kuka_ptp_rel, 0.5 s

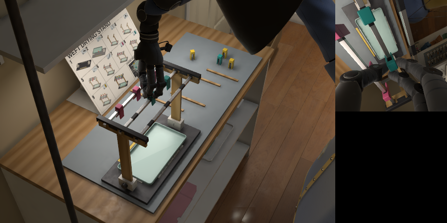R joints 130 27 -113 99 -64 45 23, 734 -24 345, -10 28 -95, -81 54 25, 5, tips 0 -16 176, 15 18 178, -15 4 175. Torso joints 628. Base. Camera 248 908 1318, 29 -64 -71, -91 -41 0

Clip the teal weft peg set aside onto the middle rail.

PTP_REL {A1 -0.50, A2 0.14, A3 0.08, A4 0.40, A5 0.26, A6 -0.63, A7 0.27}
GRIP(0.0)
